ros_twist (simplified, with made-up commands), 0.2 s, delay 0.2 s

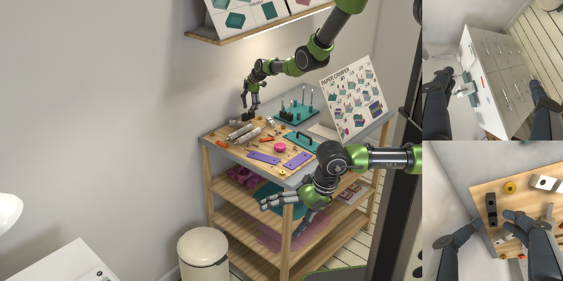R 338 -741 75, 15 8 -99, -46 89 0, 34, tips 0 -26 145, 12 25 147, -12 25 146. L 417 191 197, 76 -7 -65, -64 6 -76, 126, tips 0 75 145, 12 -74 147, -12 -74 147. Base. Camera 657 1027 996, -6 -85 -52, -99 10 -6

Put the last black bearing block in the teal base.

right_twist: {linear: {x: 0.005, y: -0.003, z: -0.077}, angular: {x: 0.03, y: -0.03, z: 0.00}}
right_gripper: {position: 0.034}
right_thumb: {thumb_x: 0.000, thumb_y: 0.000, thumb_z: 0.000}
right_index: {index_x: 0.000, index_y: 0.000, index_z: 0.000}
right_middle: {middle_x: 0.000, middle_y: 0.000, middle_z: 0.000}
left_twist: {linear: {x: 0.000, y: 0.000, z: 0.000}, angular: {x: 0.00, y: 0.00, z: 0.00}}
left_gripper: {position: 0.126}
left_thumb: {thumb_x: 0.000, thumb_y: 0.000, thumb_z: 0.000}
left_index: {index_x: 0.000, index_y: 0.000, index_z: 0.000}
left_middle: {middle_x: 0.000, middle_y: 0.000, middle_z: 0.000}
cmd_vel: {linear: {x: 0.000, y: 0.000}, angular: {z: 0.00}}
